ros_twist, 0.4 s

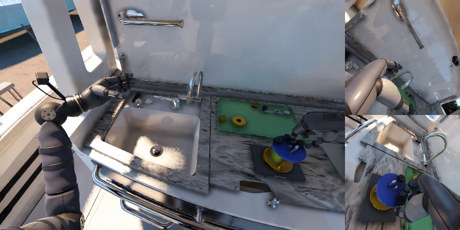R 465 -374 120, -1 0 -100, 39 92 -1, 14, tips 15 26 124, 15 67 125, 6 44 74, -10 40 66, -21 39 60. L 519 203 256, 14 -99 7, -99 -13 7, 96, tips 15 12 123, 21 -106 124, 4 -106 125, -13 -107 122, -28 -104 102. Base. Camera 130 9 543, 69 9 -72, 12 -99 0

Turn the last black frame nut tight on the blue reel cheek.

right_twist: {linear: {x: 0.001, y: 0.003, z: 0.000}, angular: {x: 0.03, y: -0.02, z: 1.00}}
right_gripper: {position: 0.009}
right_thumb: {thumb_x: 0.000, thumb_y: 0.001, thumb_z: 0.000}
right_index: {index_x: 0.001, index_y: -0.019, index_z: 0.000}
right_middle: {middle_x: 0.000, middle_y: 0.000, middle_z: 0.000}
right_ring: {ring_x: 0.000, ring_y: 0.000, ring_z: 0.000}
right_little: {little_x: 0.000, little_y: 0.000, little_z: 0.000}
left_twist: {linear: {x: 0.000, y: 0.000, z: 0.000}, angular: {x: 0.00, y: 0.00, z: 0.00}}
left_gripper: {position: 0.096}
left_thumb: {thumb_x: 0.000, thumb_y: 0.000, thumb_z: 0.000}
left_index: {index_x: 0.000, index_y: 0.000, index_z: 0.000}
left_middle: {middle_x: 0.000, middle_y: 0.000, middle_z: 0.000}
left_ring: {ring_x: 0.000, ring_y: 0.000, ring_z: 0.000}
left_little: {little_x: 0.000, little_y: 0.000, little_z: 0.000}
cmd_vel: {linear: {x: 0.000, y: 0.000}, angular: {z: 0.000}}
